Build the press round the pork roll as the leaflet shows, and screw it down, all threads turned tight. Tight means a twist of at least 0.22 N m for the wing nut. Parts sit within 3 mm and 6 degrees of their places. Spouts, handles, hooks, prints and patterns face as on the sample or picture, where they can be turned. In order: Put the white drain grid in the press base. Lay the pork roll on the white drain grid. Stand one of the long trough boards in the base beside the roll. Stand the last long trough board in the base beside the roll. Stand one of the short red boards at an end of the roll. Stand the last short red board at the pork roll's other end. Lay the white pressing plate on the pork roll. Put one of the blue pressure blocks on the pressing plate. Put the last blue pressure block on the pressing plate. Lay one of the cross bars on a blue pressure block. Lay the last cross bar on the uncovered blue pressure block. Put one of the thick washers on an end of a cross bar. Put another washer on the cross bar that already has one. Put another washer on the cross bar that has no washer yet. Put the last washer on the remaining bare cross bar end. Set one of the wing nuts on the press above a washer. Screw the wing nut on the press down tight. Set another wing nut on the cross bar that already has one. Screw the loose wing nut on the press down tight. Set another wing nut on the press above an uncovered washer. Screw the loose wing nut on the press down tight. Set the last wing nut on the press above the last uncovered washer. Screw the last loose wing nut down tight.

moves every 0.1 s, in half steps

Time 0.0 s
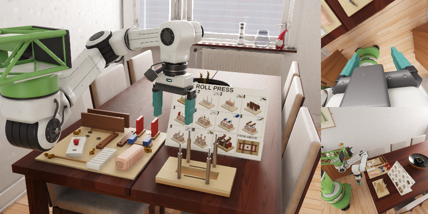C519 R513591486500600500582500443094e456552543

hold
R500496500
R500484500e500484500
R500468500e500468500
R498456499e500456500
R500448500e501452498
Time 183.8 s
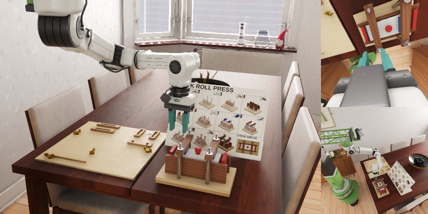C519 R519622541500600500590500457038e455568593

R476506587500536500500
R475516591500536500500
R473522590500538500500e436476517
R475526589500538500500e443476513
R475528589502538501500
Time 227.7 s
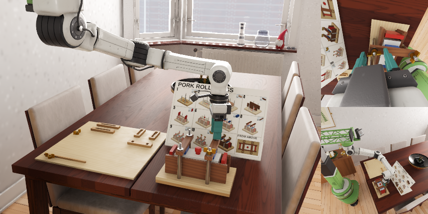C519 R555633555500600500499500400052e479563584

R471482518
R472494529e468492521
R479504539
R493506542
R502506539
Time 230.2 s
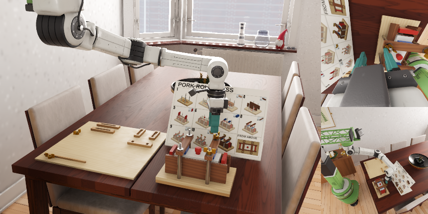C519 R556632567500600500499500400052e477562586

R544498487
R529500476
R511500468
R497500465
R483500469
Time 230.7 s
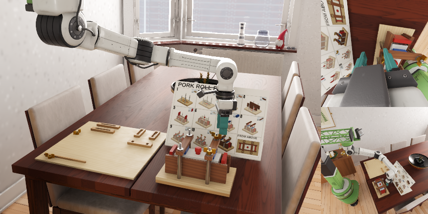C519 R562632561500600500499500400051e483561582

R465500478
R452500491
R446500499
R454500512e461500523
R471500524e471496518
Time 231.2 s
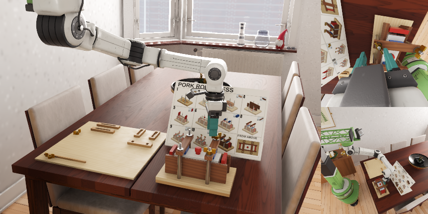C519 R552632559501600500499500400052e474563587

R488500532e484494512
R502500534
R519500531
R537498522
R548498509
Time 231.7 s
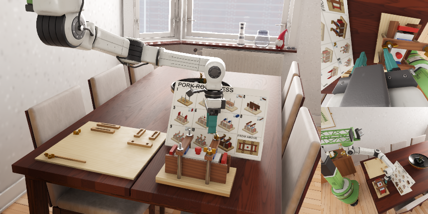C519 R553633566500600499499499400053e475562587

R552498500
R544500487
R528500473
R511500468
R498498466
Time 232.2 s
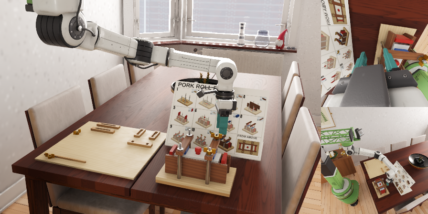C519 R562633563500600500499500400051e483561582

R483500469
R464500476e475500517
R451500490
R446500499
R454500512
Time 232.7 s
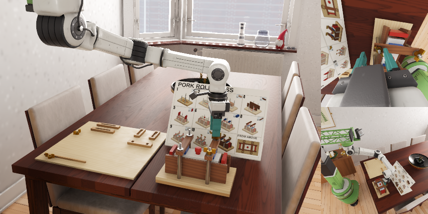C519 R554633559501600500499500400052e476562586

R471500524
R488500532
R502500534
R517500531
R536500520
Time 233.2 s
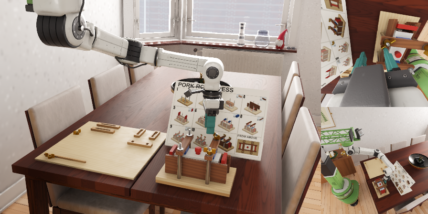C519 R552633566500600500499500400053e473562588

R548500507
R553498498
R544498487
R527500475
R511500468e516494490
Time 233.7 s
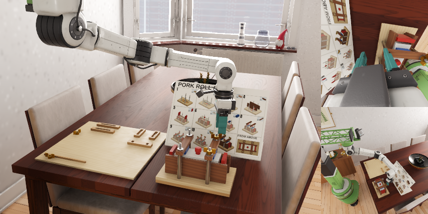C519 R562633564500600500499500400052e482562582

R498500466
R483500469
R463500477
R450500492
R442500504
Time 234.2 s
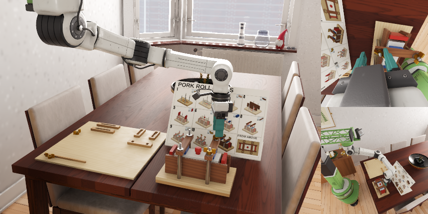C519 R557633558501600500499500400052e479562584

R465504499
R509512478
R532514466
R521506480
hold
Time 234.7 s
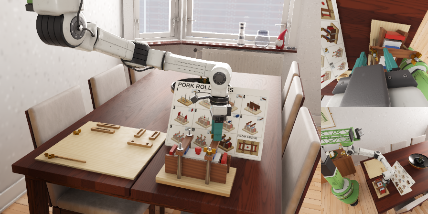C519 R556635555500600500499500400052e479564583

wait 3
R500500500500500500460
R500500500500500500460
R500500500500500500460
hold
R500498500500500500460
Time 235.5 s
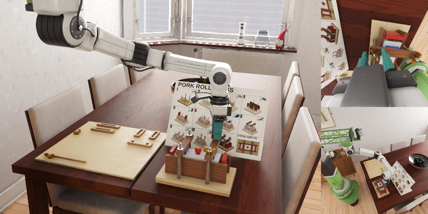C519 R556635555500600500499500400041e479564583

R500498500500500500460
hold
hold
hold
hold
